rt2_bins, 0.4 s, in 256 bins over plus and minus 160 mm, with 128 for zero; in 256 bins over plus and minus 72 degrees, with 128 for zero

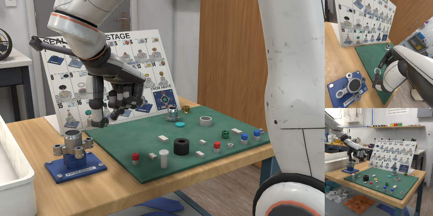R 609 -43 96, 2 0 -100, 48 -88 1, 11, tips 25 43 155, 25 88 157, 9 63 92, -14 60 82, -31 59 75. Base. Camera -97 340 406, 75 -57 -32, -61 -79 0

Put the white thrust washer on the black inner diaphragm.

0 131 184 136 129 128 129 255 128 128 128 128 128 128 128 128 128 128 128 128 128 128 128 128 128 128
